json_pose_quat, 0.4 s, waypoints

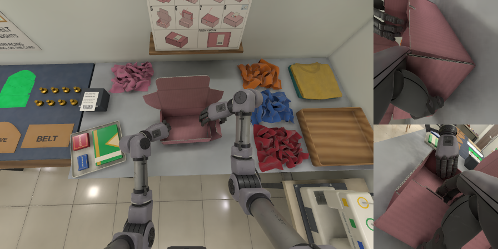R 491 -123 889, -1 10 -100, -7 99 10, 78, tips 15 0 124, 25 92 125, 5 94 125, -15 92 122, -37 89 109. L 478 126 821, 58 4 -81, -16 98 -7, 4, tips 12 -37 123, 21 -54 124, 5 -57 123, -12 -59 121, -31 -61 109. Base. Head 0 69. Camera 216 0 1570, 36 0 -93, 0 -100 0
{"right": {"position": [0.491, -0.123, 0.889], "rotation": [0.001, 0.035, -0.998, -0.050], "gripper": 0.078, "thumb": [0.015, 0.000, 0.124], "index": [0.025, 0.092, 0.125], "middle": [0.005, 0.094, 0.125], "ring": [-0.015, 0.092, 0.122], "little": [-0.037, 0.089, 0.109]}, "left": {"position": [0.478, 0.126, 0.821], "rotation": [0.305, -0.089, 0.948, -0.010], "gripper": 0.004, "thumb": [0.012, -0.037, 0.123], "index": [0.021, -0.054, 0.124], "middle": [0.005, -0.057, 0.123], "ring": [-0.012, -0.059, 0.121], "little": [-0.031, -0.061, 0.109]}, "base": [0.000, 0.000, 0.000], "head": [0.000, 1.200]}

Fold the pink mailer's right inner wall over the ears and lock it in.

{"right": {"position": [0.490, -0.126, 0.884], "rotation": [0.003, 0.039, -0.996, -0.076], "gripper": 0.061, "thumb": [0.015, 0.007, 0.124], "middle": [0.005, 0.092, 0.125], "ring": [-0.015, 0.091, 0.122], "little": [-0.037, 0.091, 0.109]}, "left": {"position": [0.478, 0.126, 0.820], "rotation": [0.310, -0.089, 0.946, -0.014], "gripper": 0.000, "thumb": [0.018, -0.063, 0.112], "index": [0.020, -0.042, 0.118], "middle": [0.005, -0.054, 0.122], "ring": [-0.012, -0.057, 0.120], "little": [-0.031, -0.060, 0.109]}, "head": [-0.002, 1.200]}
